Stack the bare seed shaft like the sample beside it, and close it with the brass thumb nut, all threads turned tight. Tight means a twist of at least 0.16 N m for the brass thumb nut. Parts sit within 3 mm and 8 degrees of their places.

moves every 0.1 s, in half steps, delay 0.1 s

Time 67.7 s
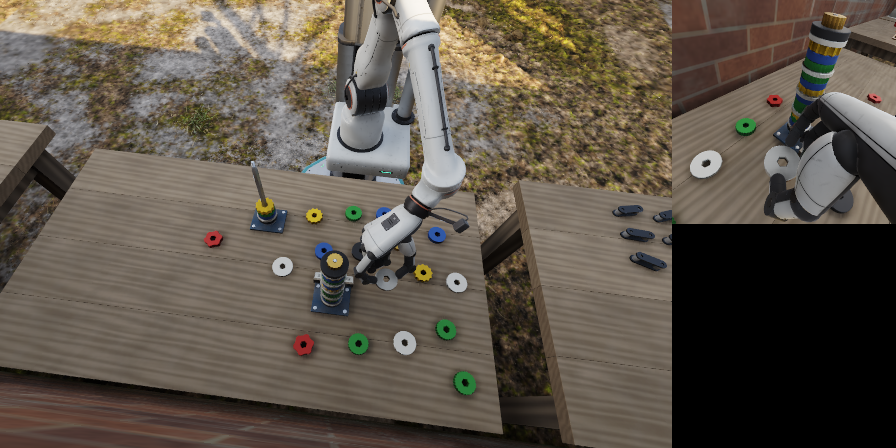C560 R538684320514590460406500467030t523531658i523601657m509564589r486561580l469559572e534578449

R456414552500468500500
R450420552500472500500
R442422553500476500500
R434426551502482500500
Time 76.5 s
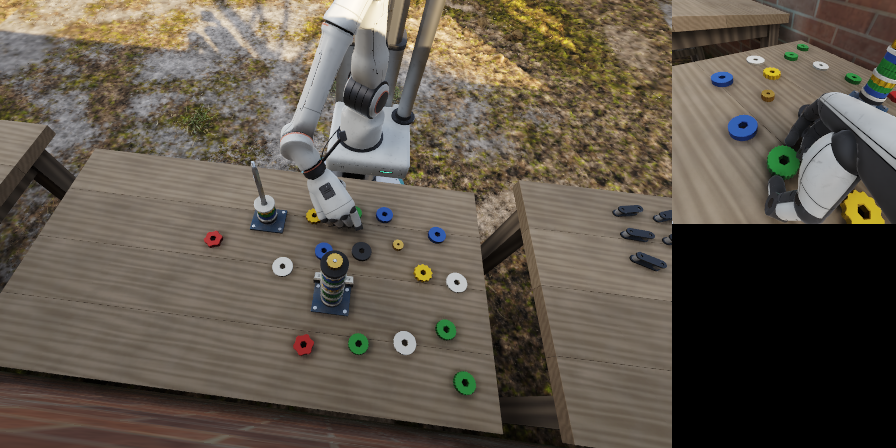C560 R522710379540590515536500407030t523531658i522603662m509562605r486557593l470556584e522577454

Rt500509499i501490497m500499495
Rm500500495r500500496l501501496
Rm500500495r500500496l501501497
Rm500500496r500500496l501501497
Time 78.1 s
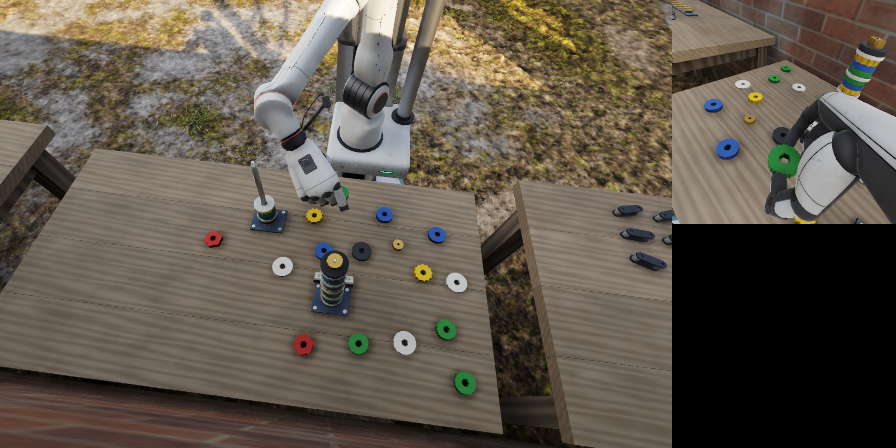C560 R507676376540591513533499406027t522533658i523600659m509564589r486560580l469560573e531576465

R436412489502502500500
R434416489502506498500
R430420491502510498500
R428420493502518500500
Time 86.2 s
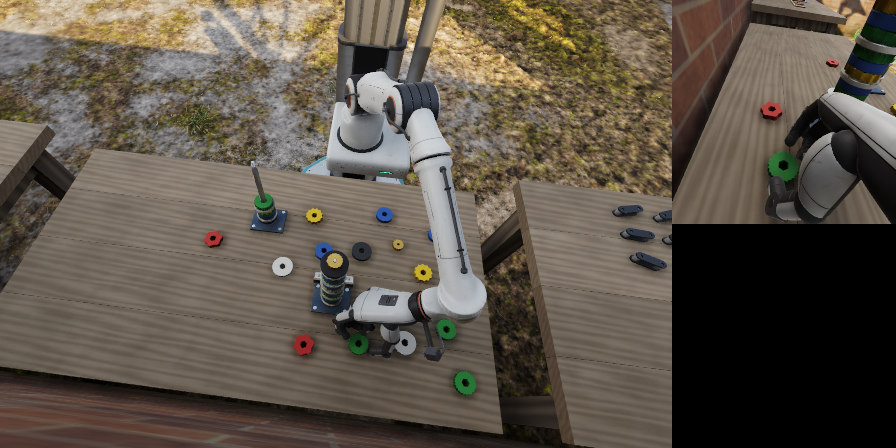C560 R523705281480590462411500545033t522529661i522605663m509562605r486557594l470556584e546616391

R498502502
R496516504
R496530508
R498526506
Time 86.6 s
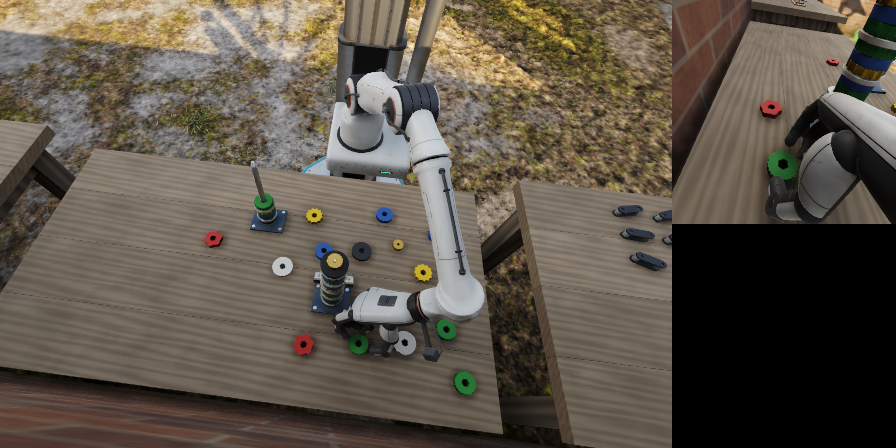C560 R522709282480590462411499545033t522529661i522605663m509562605r486557594l470556584e546617391

R500514504
hold
R498502502
R498502502t498499500
hold
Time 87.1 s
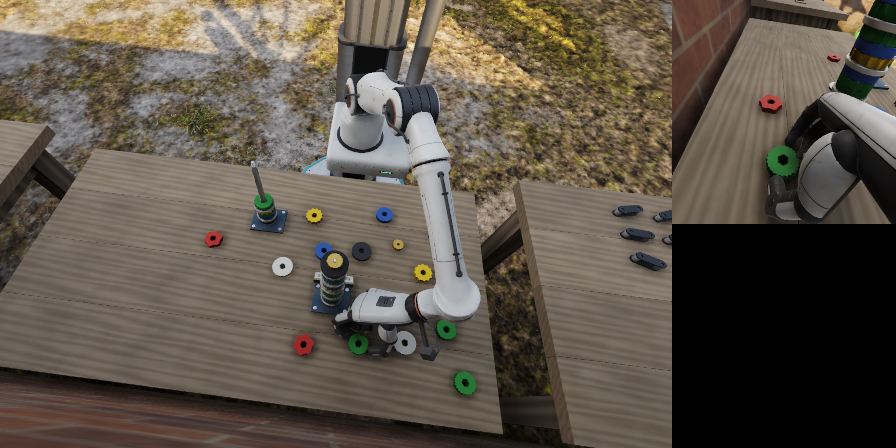C560 R522710282480590462411500545033t523529661i522604662m509562605r486557594l470556584e546617390

Rt500502495i501497495
Rt499502500i500498500
Rt500506499i501495499m500500498r500500497l500500498
Rt500509498i501492498m500499495r500500496l501500496
Rt501510496i502491496r500500496
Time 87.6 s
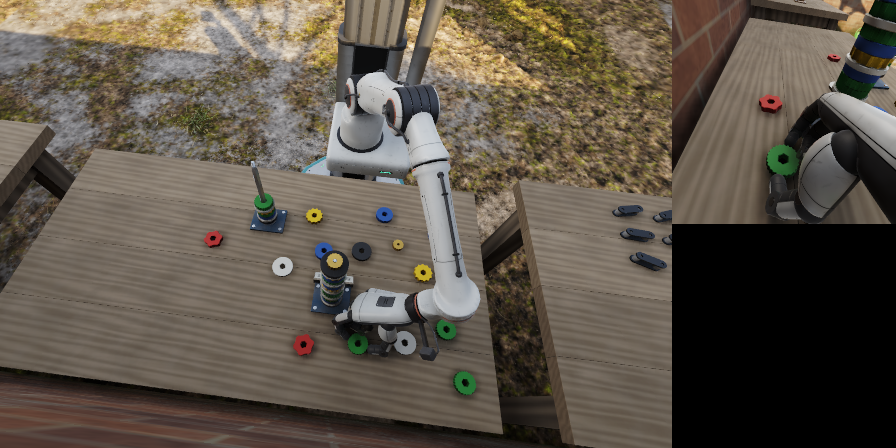C560 R522711282480590462411500545027t522533659i523600660m509561602r486557591l470556582e546617390

Rt501508497i501492497m500500495r500500496l501501496
Rm500500495r500500496l501501496
Rr500500496
R498496502t501508498m500500496r500501496l500501497
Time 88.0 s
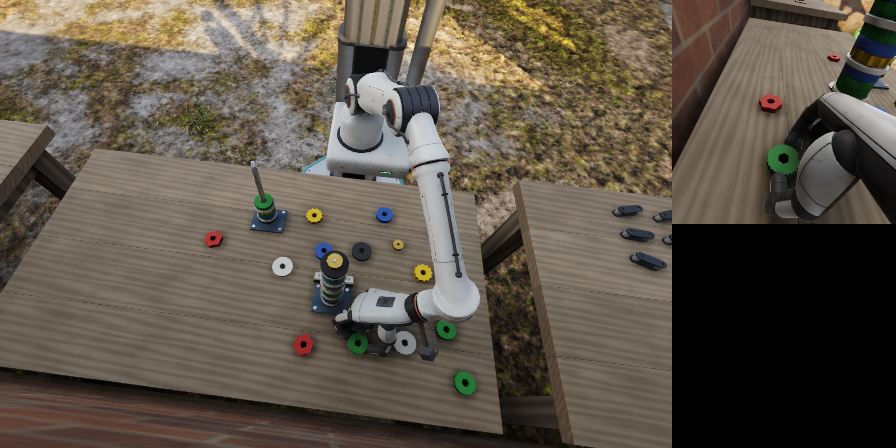C560 R522711282480590462411499545026t523533658i523600660m509561596r486557586l470557577e546617390

R498492502i501493497m500500496r499501496l500501497
R500484502
R512462508500506498500t501508497m500501496r499501496l500501497
R528440518500510498500
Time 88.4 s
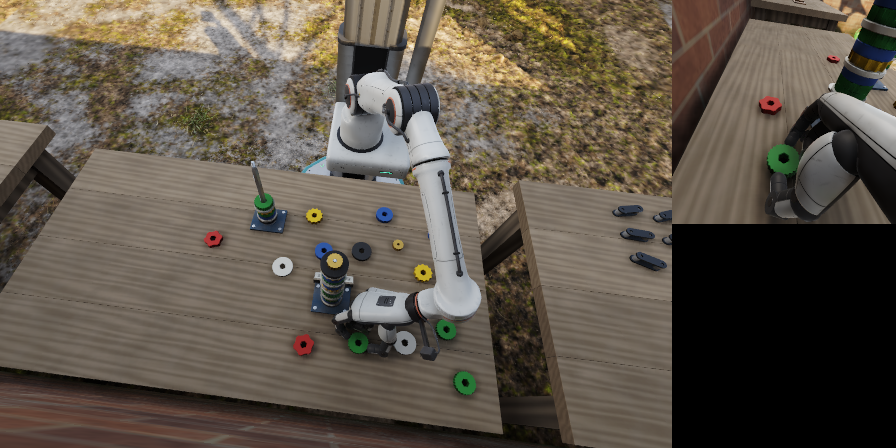C560 R523707283480591463412500547026t523533658i523600659m509562592r486558582l470558574e546616391

R544430536500516500500
R552432554500520500500m500502498r500502499l500501499
R541434568500516500500
R521434580502510500500
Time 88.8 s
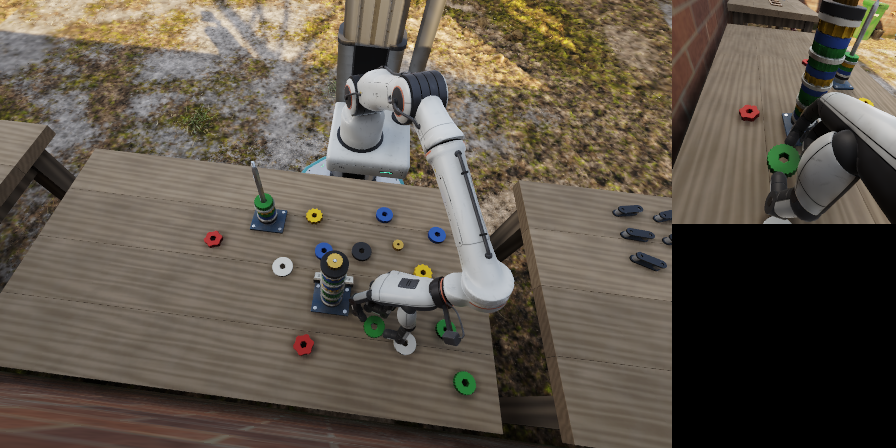C560 R533692293476590464418501557027t523533657i523600659m509564589r486559580l469559573e550609397

R491436586502502500500r500502499
R471440588502494500500
R455440588502490500500
R449444582502488500500
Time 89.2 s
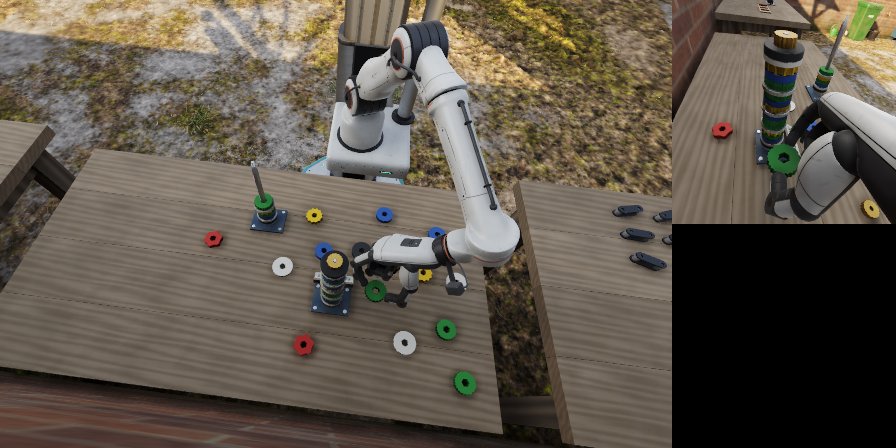C560 R527677314478590463415501553027t523533657i523601659m509564589r486561579l469560572e544592416

R443444581502486502500
R441446577502484502500
R437444575502484500500
R437442573502486500500
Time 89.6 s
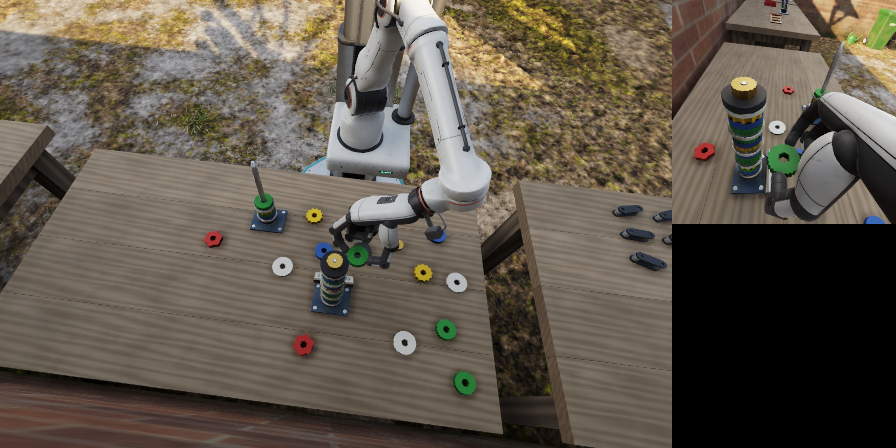C560 R514665330483590460409501541027t523533657i523600659m509564589r486561579l469560572e536580440

R437440567502488502500
R435436565502490502500
R433434561502492502500
R428434557500494502500
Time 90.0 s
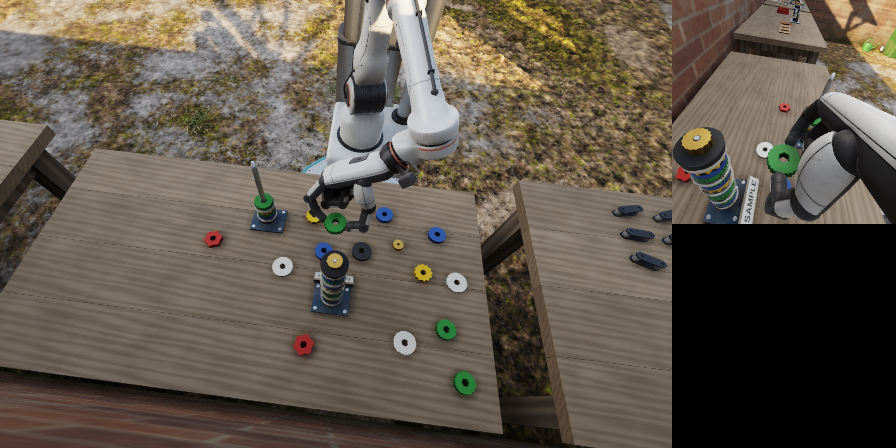C560 R502653342486590460406501534027t523533657i523600659m509564589r486561579l469560572e530576462

R424442555
R420448553502498502500
R416456553502498502500
R412462555
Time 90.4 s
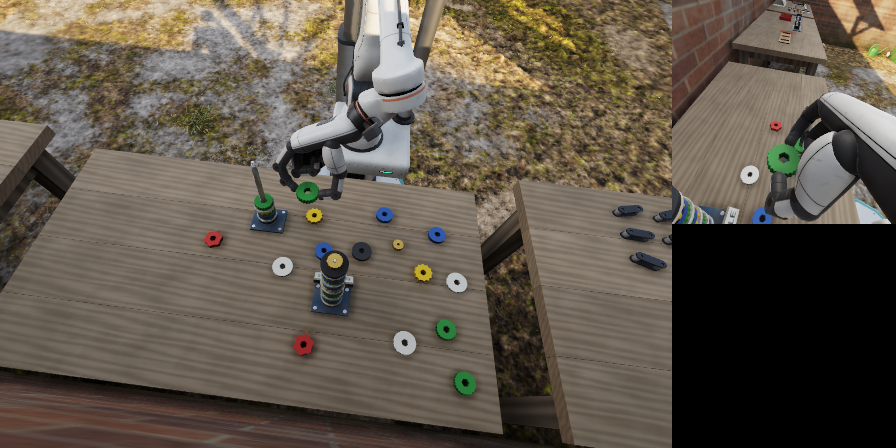C560 R485642354488591459405501531027t523533657i523601659m509564589r486561579l469560572e531577477

R412470555500500502500
R410476555
R412482555500500502500
R418492551500498504500
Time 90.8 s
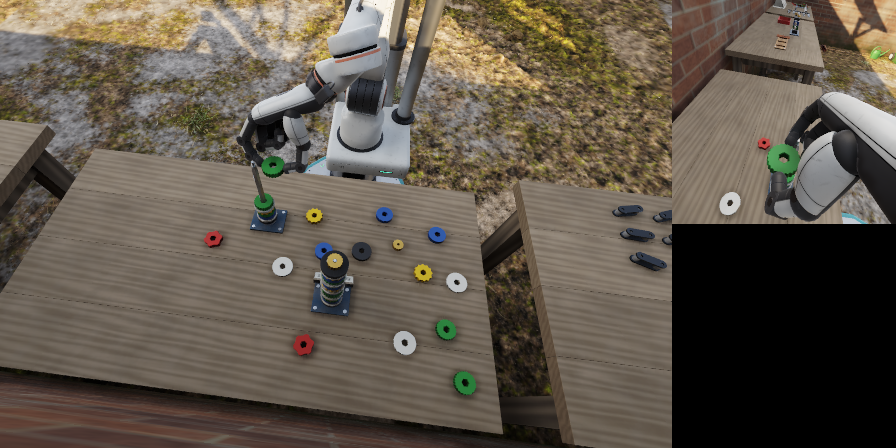C560 R464636367489590459404502529027t523533657i523601659m509564589r486561579l469560572e537579486

R438508539
R458518524
R480514512
hold
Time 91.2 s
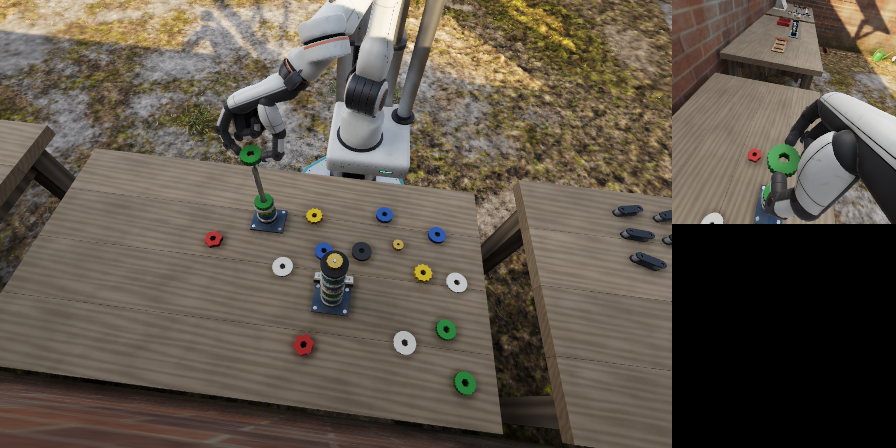C560 R456639372488590459404501529027t523533657i523601659m509564589r486561579l469560572e541580487

R500498500
hold
hold
hold
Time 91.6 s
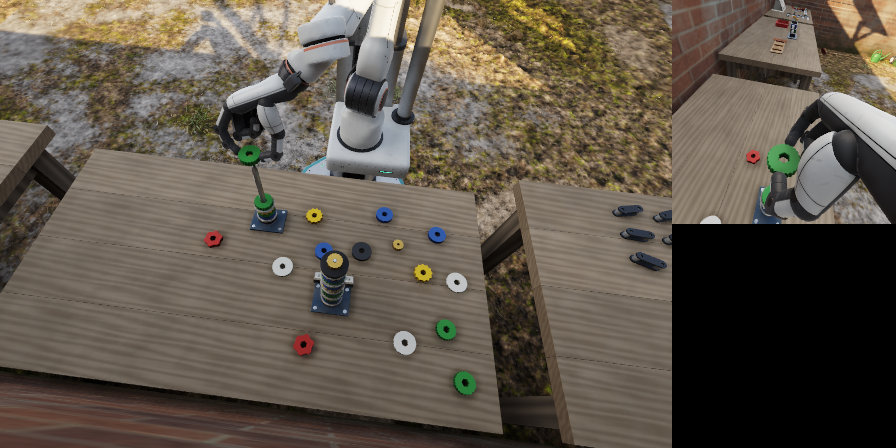C560 R456639372487590459404500529027t523533657i523601659m509564589r486561579l469560572e541580487

R500510498500504500500
R502522496500508500500
R500528498
R500528500
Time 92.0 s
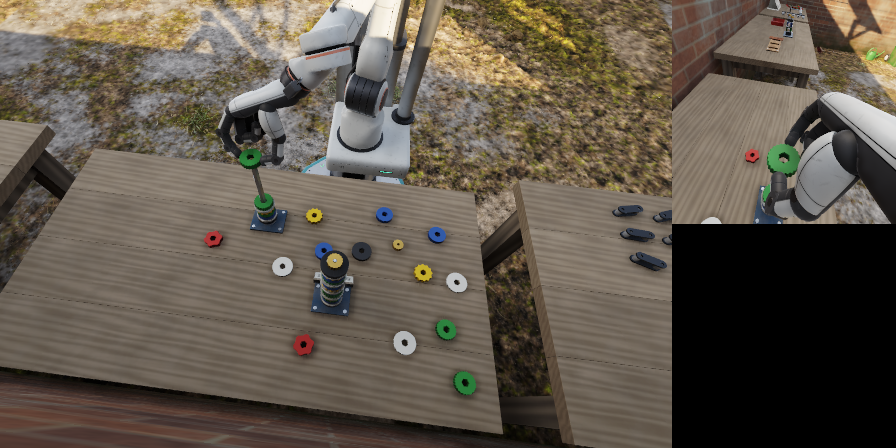C560 R456644371486590460405500533027t523533657i523601659m509564589r486561579l469560572e540580486

R500528500
R500534500
R500560500
R500584502
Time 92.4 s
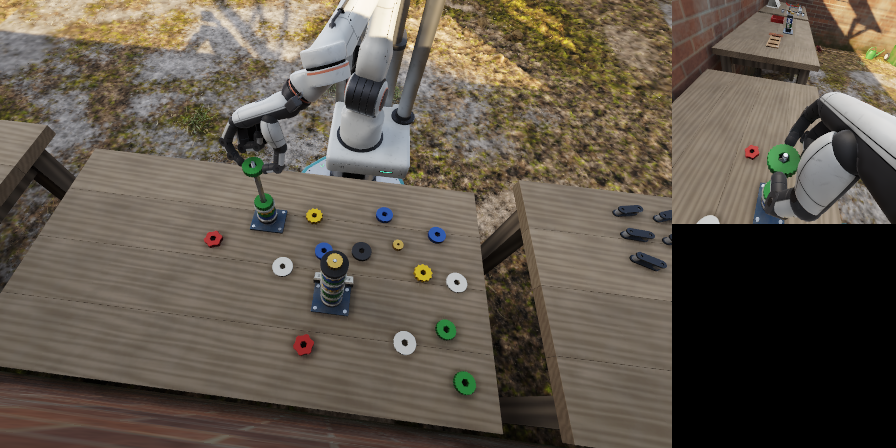C560 R457655371486590460405500533028t523533657i523600659m509564589r486561579l469560572e539579484

R498600500
R498598500
R498596500
R500590500
